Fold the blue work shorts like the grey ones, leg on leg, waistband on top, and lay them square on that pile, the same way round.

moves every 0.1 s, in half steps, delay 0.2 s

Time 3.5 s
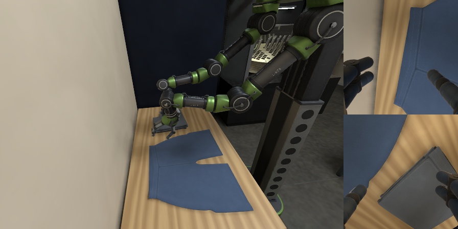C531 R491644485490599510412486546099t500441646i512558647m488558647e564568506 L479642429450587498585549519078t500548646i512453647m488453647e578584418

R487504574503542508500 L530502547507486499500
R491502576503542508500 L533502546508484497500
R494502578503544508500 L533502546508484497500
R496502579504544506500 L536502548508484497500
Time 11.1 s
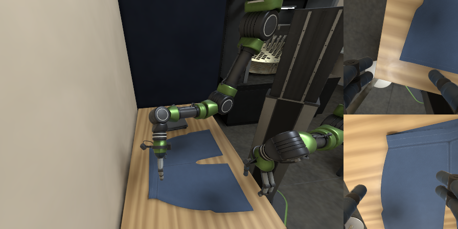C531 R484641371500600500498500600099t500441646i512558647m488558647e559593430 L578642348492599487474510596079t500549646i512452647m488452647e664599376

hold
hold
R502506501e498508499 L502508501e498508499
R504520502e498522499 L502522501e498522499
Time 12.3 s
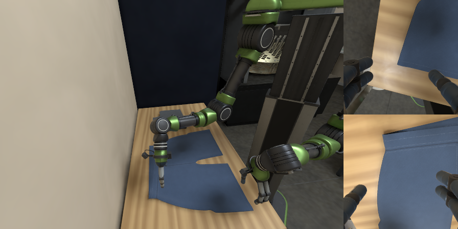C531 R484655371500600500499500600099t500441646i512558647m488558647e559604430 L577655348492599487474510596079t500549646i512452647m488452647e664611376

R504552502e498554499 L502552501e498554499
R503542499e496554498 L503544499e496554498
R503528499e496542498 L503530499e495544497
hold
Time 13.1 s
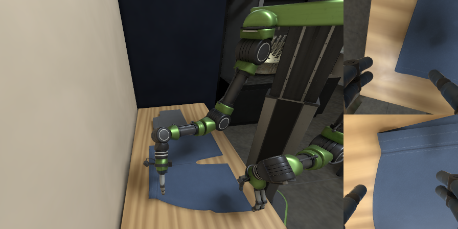C531 R484667371500600500499500600099t500441646i512558647m488558647e559619430 L577668348492599487474510596079t500549646i512452647m488452647e664625376

R498502499t500511500i500488500m500488500 L502504501t500488500i500511500m500511500
R494504499t500511500i500488500m500488500 L501506503503500499500i500511500m500511500
R492504498502500501500t500511500i500488500m500488500 L501510503t500494500i500504500m500504500
R488506496t500511500i500488500m500488500 L501514503504500497500t500498500i500502500m500502500
R487510495t500501500i500499500m500499500 L503518504505502498500t500494499i500505499m500505499
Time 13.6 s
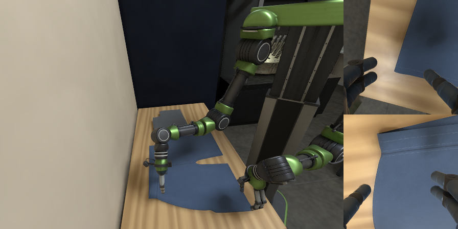C531 R483668371500600500498500600086t500448646i512551647m488551647e559618430 L577668348492599487474510596066t500542646i512458647m488458647e664625376

R482512495502498501500t500507500i500495500m500495500 L501520503506502496500t500487497i500510498m500510498
R480516495t500503500 L501524503506502496500t500497500i500502500m500502500
R479520494504498502500t500505500i500495500m500495500 L501526503506502496500t500504501
R477524493t500504500 L501528503506502496500i500496501m500496501
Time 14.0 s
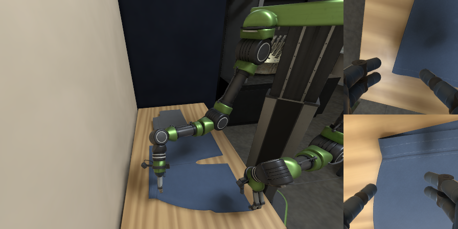C531 R481670370500600501498499600067t500457646i512541647m488541647e556617429 L577671349493599491475508597050t500533645i512466646m488466646e663625375

R477528493t500513498i500491499m500491499 L500530504508502497500
R476532494502500501500t500504500i500497500m500497500 L500530504509500496500
R476534494502500501500t500498500i500501500m500501500 L500532504
R477536493504500502500i500503500m500503500 L501532503506502496500
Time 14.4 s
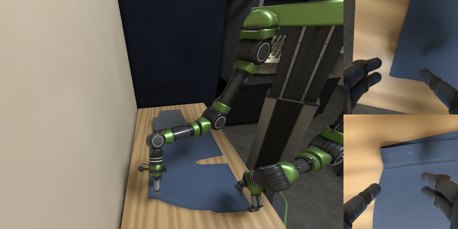C531 R477674369500600502497498600054t500465646i512536647m488536647e553614427 L577676349495600494476504597054t500536646i512465647m488465647e661624374

R479534494 L503530504506502496500
R482532495502498501500i500501500m500501500 L501528503506502496500
R485530495502498501500 L501524503
R488526496 L501520503504500497500
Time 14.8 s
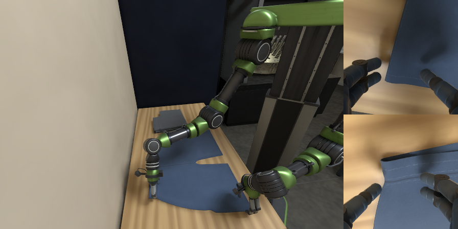C531 R473679368500600504497496600055t500464646i512535646m488535646e548611424 L577681350498600498477501597055t500537646i512464647m488464647e659624373

R492520498502500501500 L501516503503500499500
R494512499 L501510503503500499500
L502506501
R500500500
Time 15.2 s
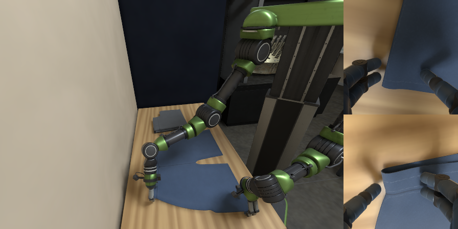C531 R470685367500600505497495600056t500463646i512536646m488536646e543607422 L576685351500600501477499597055t500537646i512464647m488464647e658623372

hold
hold
R503500499
L504502502
R503502499 L504504502
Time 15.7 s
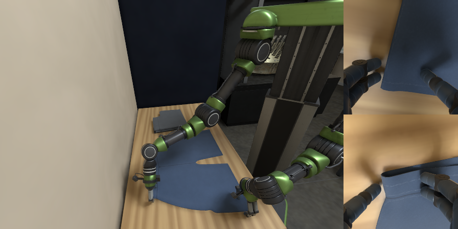C531 R469686367499600505497495600056t500463646i512536646m488536646e542606421 L576686351500600502477498597055t500537646i512464647m488464647e657623372

R504502502
R504504502 L502504501
L502504501
R504504502
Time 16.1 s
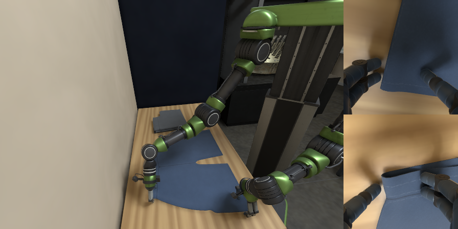C531 R469687367499600505497495600056t500463645i512536646m488536646e542605421 L576687351500600502477498597055t500537646i512464647m488464647e658623372

Lt500501500
hold
hold
R504504504503500499500t500505500i500495500m500495500 L502504501502500501500t500495500i500505500m500505500
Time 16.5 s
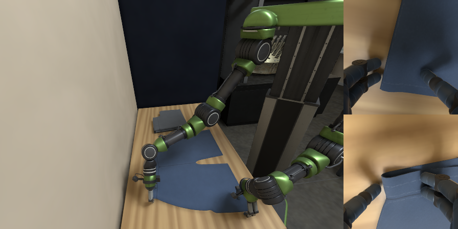C531 R469687367499600505497495600056t500463645i512536646m488536646e542605421 L576687351500600502477498597055t500536646i512464647m488464647e657623372

R504504506504500500500 L502504505504500500500
R503504508506500501500 L501504507506500501500t500495500
R504504511508500502500t500505500i500495500m500495500 L503504508506500501500t500495500i500505500m500505500
R504504511t500505500i500495500m500495500 L502504510t500495500i500505500m500505500
R503506513i500495500m500495500 L502506510t500495500i500505500m500505500
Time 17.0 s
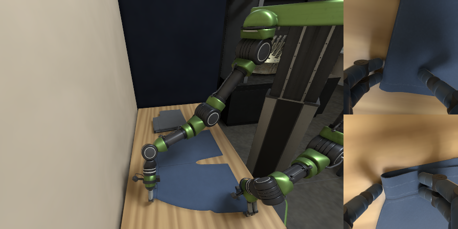C531 R469687367499600506497494600050t500465645i512532647m488532647e542605421 L576687351499600503477497597049t500532646i512467647m488467647e657623372

R503506513t500505500i500495500m500495500 L503506513t500495500i500505500m500505500
R503506515t500505500i500495500m500495500 L503506513t500495500i500505500m500505500
R503506515i500495500m500495500 L503506513t500495500i500505500m500505500
R504506513t500505500i500495500m500495500 L503506513t500495500i500505500m500505500
